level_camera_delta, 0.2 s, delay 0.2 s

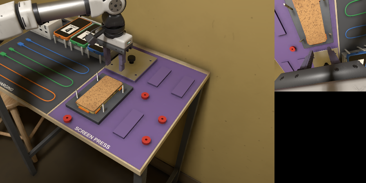R -62 539 694, 0 100 0, -84 0 54, 46. Base. Camera 1471, 2 69 72, 100 -3 0

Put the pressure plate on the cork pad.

R543500581501500501500 B500500500
